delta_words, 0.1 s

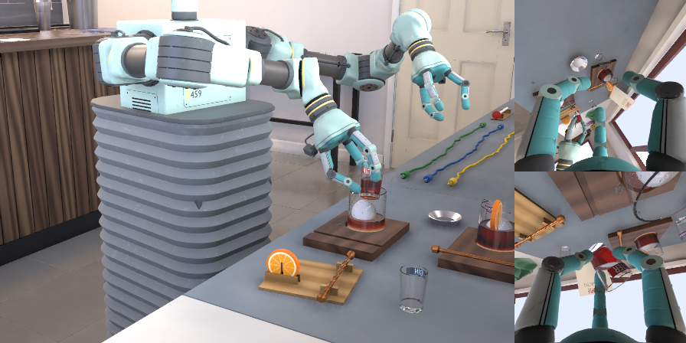R 207 345 1174, 49 78 -40, 87 -43 24, 36, tips 0 -21 147, 26 14 148, -25 13 147. L 442 260 1475, 25 77 -59, 96 -27 6, 60, tips 0 44 146, 21 -12 147, -38 -23 147. Base. Camera 1249, 0 27 96, 100 0 0

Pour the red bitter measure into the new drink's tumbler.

R down 8 away 42 tipnear 4 ccw 10 tipleft 3 close 15t500500500i489498497m511499497 L right 0 open 1t500501500i500500500m500500500
